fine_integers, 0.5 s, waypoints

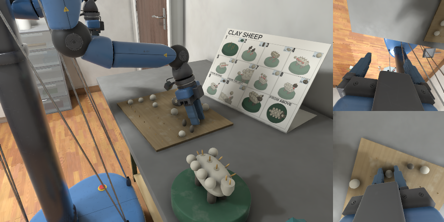R 430 -266 27, 20 -28 -94, -81 -58 0, 31. L 177 216 201, -7 0 -100, 0 -100 0, 94. Base. Camera 59 -916 454, 32 82 -47, 92 -38 -4
43017,-26594,2730,26225,-13497,4675,3125,17686,21591,20077,-31359,-30,1114,9400,0,0,0

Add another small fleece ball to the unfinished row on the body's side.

43049,-26595,2700,26234,-13494,4678,25,17698,21607,20069,-31360,-29,1115,9400,2,4,0
